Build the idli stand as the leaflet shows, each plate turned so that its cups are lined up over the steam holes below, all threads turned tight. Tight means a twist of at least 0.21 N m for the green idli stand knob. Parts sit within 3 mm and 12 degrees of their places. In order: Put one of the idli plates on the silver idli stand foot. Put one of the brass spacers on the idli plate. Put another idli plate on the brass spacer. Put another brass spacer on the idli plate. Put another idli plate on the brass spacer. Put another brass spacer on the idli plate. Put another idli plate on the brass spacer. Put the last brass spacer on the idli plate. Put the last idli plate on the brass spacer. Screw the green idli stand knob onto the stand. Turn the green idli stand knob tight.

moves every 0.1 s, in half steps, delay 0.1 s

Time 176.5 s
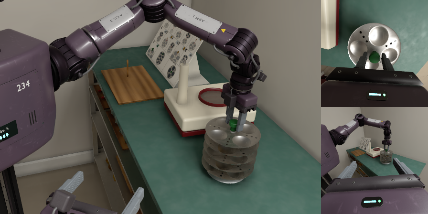C531 R484616376534509594594498466110e384629323 L567662492500600500566500425042e498574520

L496496500500396500500e503500494
L498498501500396500500
L497498499500398500500e505496488
L496500500500398500500
L497496499500398500500e504498491
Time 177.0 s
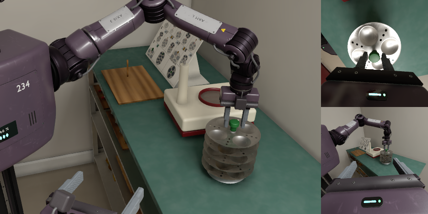C531 R484616376534509594594498466110e384629323 L566663492500600500600500505042e498574521

L496498502500396500500
L497496499500396500500e504498491
L496498500500396500500e503494489
L497496499500396500500
L496498502500404500500e504498491
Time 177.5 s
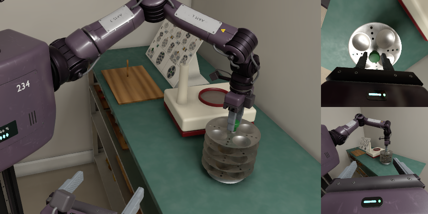C531 R484616376534509594594498466110e384629323 L567662492500600500550500586042e498574520

L496498502500442500500
L497496499500480500500
hold
L496498500
L496498500500502500460
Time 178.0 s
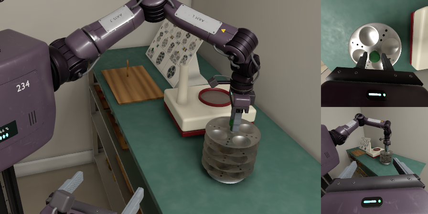C531 R484616375534509594594498466110e384629323 L567662492500600500506500600042e498574520

L496498500500502500460
L496498500500500500460
hold
L497498499500500500465
hold
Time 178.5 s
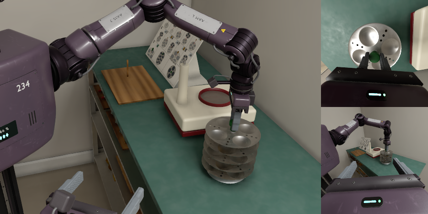C531 R484616376534509594594498466110e384629323 L566662492500600500506500600030e498574520

L497498499499508498500
L497498499499544498500
L497498499500582500500
L497498499500600500500
L497498499500604500500e496474475
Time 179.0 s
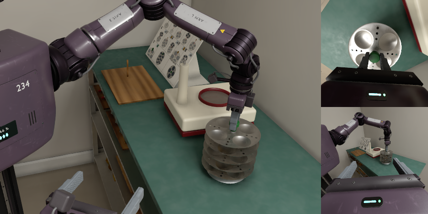C531 R483616376534509594594498466110e384629323 L566662492500600500556500583030e498571518

L497498499500604500500
L497498499500602500500
L497498499500602500500
L497498499500602500500
L497498499500604500500
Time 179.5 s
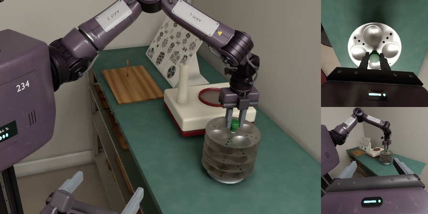C531 R484616376534509594594498466110e384629323 L566662492500600500600500508030e496565514

L497498499500604500500e501492484
L497498499500602500500e503500494
L497498499500602500500e504502495
L497498499500602500500e504502495
L497498499500602500500e503500492
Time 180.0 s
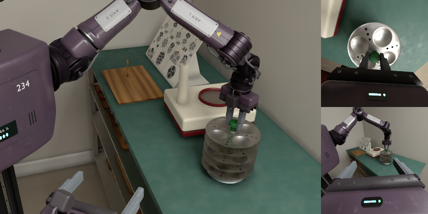C531 R484616376534509594594498466110e384629323 L566662492500600500561500421030e495562511

L497498499500604500500e503502496
L497498499500604500500e504504498
L497498499500602500500e503504496
L497498499500604500500e503502496
L497498499500604500500e503500494
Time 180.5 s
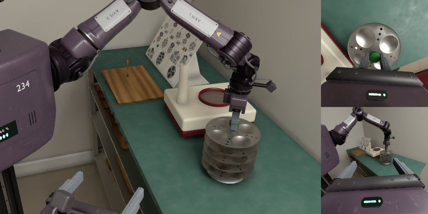C531 R484616376534509594594498466110e384629323 L566663492500600500466500406030e495563511

L496498500500602500500e503498492
L496498500500602500500e502502495
L496498500500604500500e504506498
L496498500500604500500e505504497
L497498499500602500500
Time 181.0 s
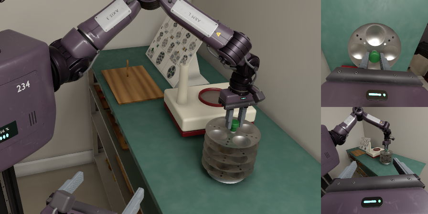C531 R484616375534509594594498466110e384629323 L566663492500600500403500477030e495562511

L497498499500602500500e501490477
L497498499500604500500
L497498499500604500500
L497498499500596500500
L496498500500558500500
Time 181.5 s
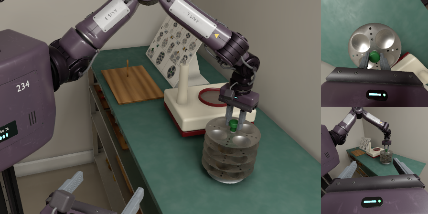C531 R484616375534509594594498466110e384629323 L566663492500600500427500569030e494559506

hold
L496498500500502500500
hold
L497498499500500500512
hold
hold
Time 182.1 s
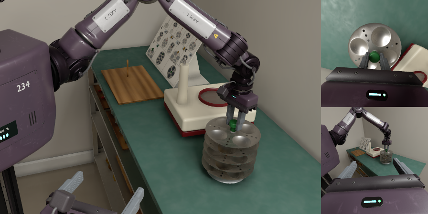C531 R484616376534509594594498466110e384629323 L566663492500600500440500580030e494557504

hold
L496498502500492500500
L496498502500456500500
L498498501500418500500
L498498501500402500500
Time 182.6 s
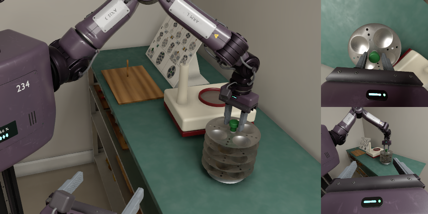C531 R483616375534509594594498466110e384629323 L566663492500600500423500564042e494558505

L498498501500400500500e511526526
L497498499500398500500
L496498500500398500500
L496498500500400500500
L497498499500400500500
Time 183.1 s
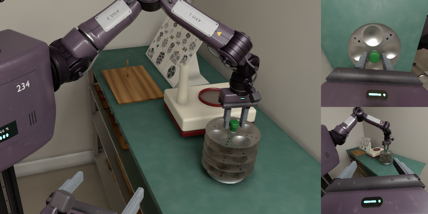C531 R484616375534509594594498466110e384629323 L566663492500600500404500472042e496564513

L497498499500398500500
L496498502500398500500
L496498502500400500500
L497498499500400500500
L497496499500398500500
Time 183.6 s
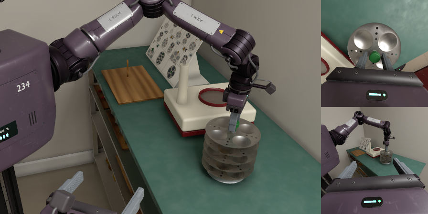C531 R484616376534509594594498466110e384629323 L566663492500600499470499405042e497570518

L497498499501398502500
L496498500501398502500
L496498500502400499500e506510499
L496498500500400500500e503498494
L497496499500398500500
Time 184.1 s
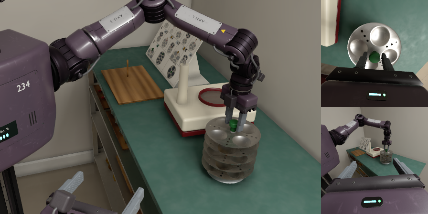C531 R484616376534509594594498466110e384629323 L566663492500600500563500422042e498575521

L497496499500398500500e504498491
L497498499500398500500
L497496499500400500500e503498492
L496498500500400500500e502494490
L496498500500398500500
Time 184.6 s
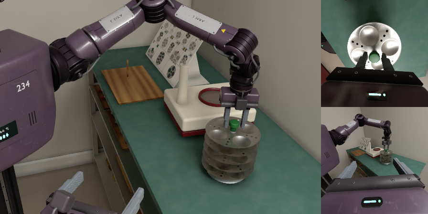C531 R484616376534509594594498466110e384629323 L567663492500600500600500508042e498574521

L496498500500398500500e505502493
L498498501500398500500
L497496499500398500500e503494489
L496498500500398500500
L496496500500400500500e504498491
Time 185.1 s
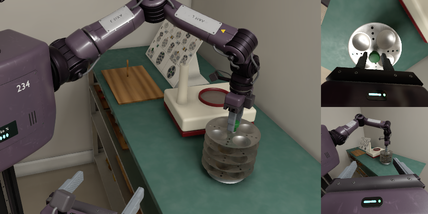C531 R484616376534509594594498466110e384629323 L567663492500600500548500588042e498574521

L496498502500400500500
L497496499500398500500
L496500500500398500500
L496500500500406500500
L497498499500442500500
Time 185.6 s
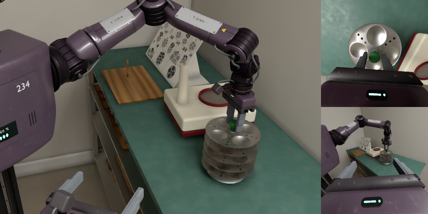C531 R484616375534509594594498466110e384629323 L566663492500600500454500589042e499577522

hold
L496498500500498500500
hold
L496498502500500500460
L496496502500500500460
L497496499500500500460
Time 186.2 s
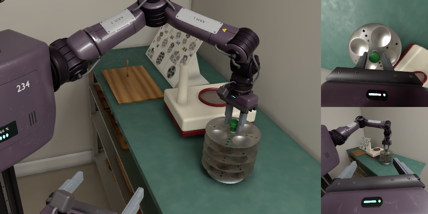C531 R484616376534509594594498466110e384629323 L566663492500600500440500580042e499578522

L497498499
hold
L496498500499500498469
L496498500499508498500
L497498499500544500500
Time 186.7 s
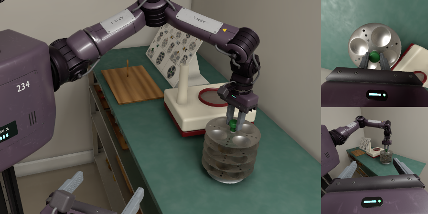C531 R484616375534509594594498466110e384629323 L566663492500600500441500580030e499578522

L497498499500584500500
L496500500499600498500
L496500500499602498500
L496500500500602500500
L496500500500604500500
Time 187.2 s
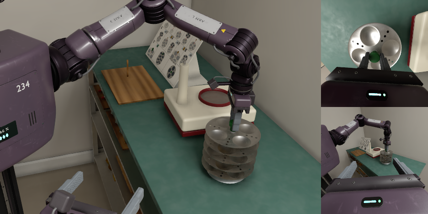C531 R484616375534509594594498466110e384629323 L566663492500600500509500600030e498574521

L496500500500604500500
L496500500500604500500
L496502500500604500500
L496502500500602500500
L496502500500602500500e499476471
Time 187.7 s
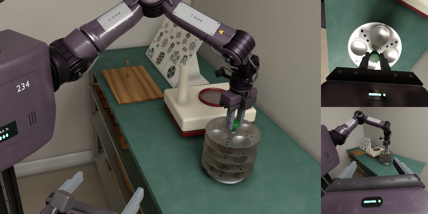C531 R483616375534509594594498466110e384629323 L566663492500600500589500546030e497569517

L496502500500604500500
L498502501500604500500
L496502502500602500500e502490478
L496504502502602499500e505498488
L498504501502604499500e504500491
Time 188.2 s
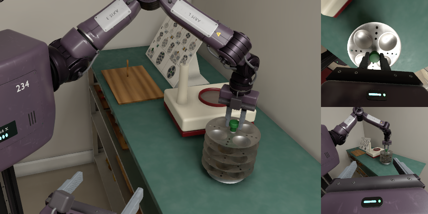C531 R483616375534509594594498466110e384629323 L566663492500600499587500451030e495563511

L498504501500604500500e504502491
L498504501500602500500e506504495
L497504499500602500500e506506499
L497504499500604500500e505506497
L498504501500604500500e503504494
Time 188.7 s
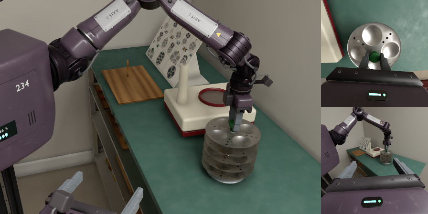C531 R483616375534509594594498467110e384629323 L566663492500600500507500400030e496562511

L497506499500604500500e503502494
L497506499500604500500e504504495
L497506499500602500500e506508499
L497506499500602500500e506506499
L497506499500604500500e504504495
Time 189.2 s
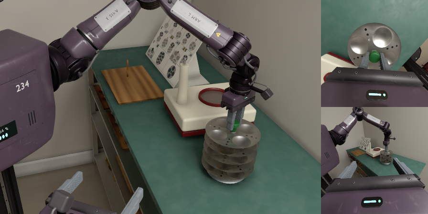C531 R483616375534509594594498466110e384629323 L566663492500600500420500440030e496563511

L497506499500606500500e503502494
L497508499500598500500e505506497
L497508499500562500500e506506499
hold
hold
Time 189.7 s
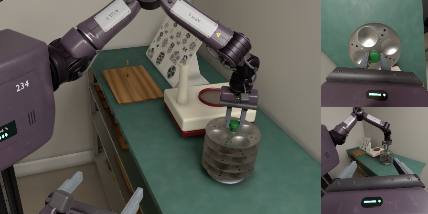C531 R483616375534509594594498466110e384629323 L566663492500600500402500520030e496562511

hold
L496508502500502500530
hold
hold
hold
hold
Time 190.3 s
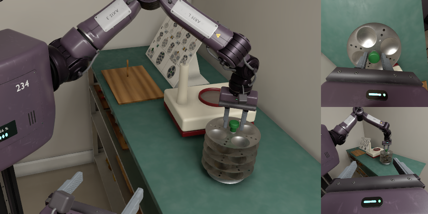C531 R483616375534509594594498466110e384629323 L566664492500600500402500522047e496563511

hold
L497494499
hold
L497482499
L496458500
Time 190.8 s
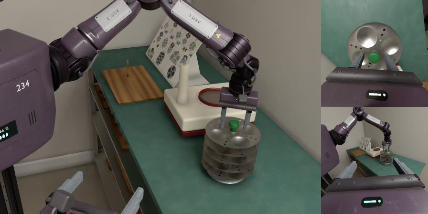C531 R483616375534509594594498466110e384629323 L566664492500600500402500522060e496563511

L479440499498500496500e475480513
L451432496500500491500e454476542
L427436495501500488500e438474558
L415444497502500486500e429480562
L415454497502500487500e436500567
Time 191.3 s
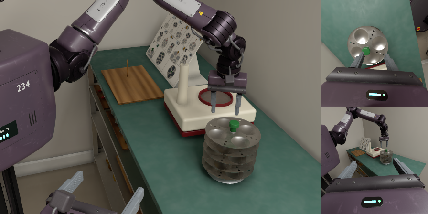C531 R483616376534509594594498467110e384629323 L553646492509600500403509522060e480555524

L425462494502500490500e447508557
L439472496502500490500
L453478497501500493500
L470484498501500497500
hold
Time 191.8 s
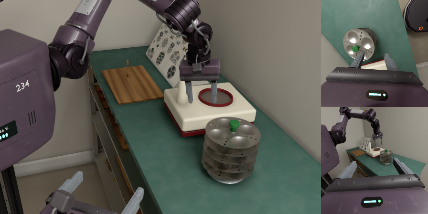C531 R483616375534509594594498467110e384629323 L539639491517598501404517522060e468557535

L496498500500500500500
hold
hold
hold
hold
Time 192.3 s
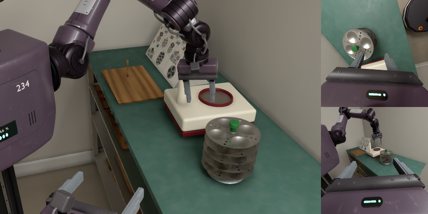C531 R484616375534509594594498466110e384629323 L538639491517598501404517522060e467556536

hold
hold
hold
hold
hold
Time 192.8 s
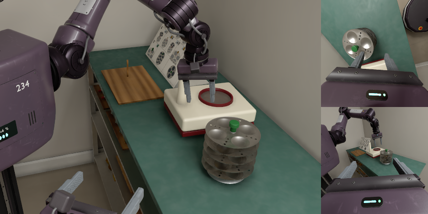C531 R484616375534509594594498466110e384629323 L538639491517598501404517522060e467556536

done
